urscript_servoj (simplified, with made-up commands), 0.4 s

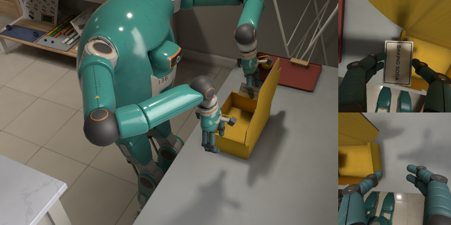R joints 80 74 -64 120 -92 77 -27, 436 -205 952, 14 13 -98, 2 -99 -13, 50, tips 0 -35 146, 12 33 147, -12 33 147. L joints 84 54 -68 116 -105 90 2, 441 128 923, 18 4 -98, 22 -98 0, 53, tips 0 44 146, 12 -24 147, -12 -29 147. Torso joints 470. Base. Camera 748 -957 1835, -40 62 -68, 88 48 -8
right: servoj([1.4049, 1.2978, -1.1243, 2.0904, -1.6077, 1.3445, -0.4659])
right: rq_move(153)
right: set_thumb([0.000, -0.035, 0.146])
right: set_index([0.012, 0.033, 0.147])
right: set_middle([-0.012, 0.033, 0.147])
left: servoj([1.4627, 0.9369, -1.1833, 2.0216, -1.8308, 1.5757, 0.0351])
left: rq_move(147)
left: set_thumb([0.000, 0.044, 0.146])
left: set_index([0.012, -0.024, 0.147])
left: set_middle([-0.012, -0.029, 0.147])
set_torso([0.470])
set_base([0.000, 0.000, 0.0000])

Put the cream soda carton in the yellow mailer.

right: servoj([1.4028, 1.2966, -1.1253, 2.0891, -1.6083, 1.3430, -0.4667])
left: servoj([1.5440, 0.6453, -1.2390, 1.8966, -1.9008, 1.5812, 0.0409])
left: rq_move(176)
left: set_thumb([0.000, 0.034, 0.145])
left: set_index([0.012, -0.020, 0.146])
left: set_middle([-0.012, -0.017, 0.145])
